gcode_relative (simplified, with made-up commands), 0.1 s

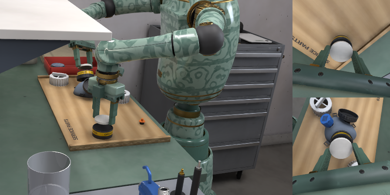R 482 2 105, -10 57 -82, 79 55 28, 57. L 454 444 71, 0 0 -100, -64 77 0, 57. Base. Camera 631 1540 570, -25 -90 -35, -97 23 11

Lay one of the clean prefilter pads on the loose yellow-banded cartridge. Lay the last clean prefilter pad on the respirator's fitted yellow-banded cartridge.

T1 G91 G1 X-0.6 Y3.0 Z-4.2 A0.0 B0.0 C0.0 S54.9
T2 G91 G1 X-0.1 Y0.2 Z-4.7 A0.1 B-0.1 C0.0 S55.2
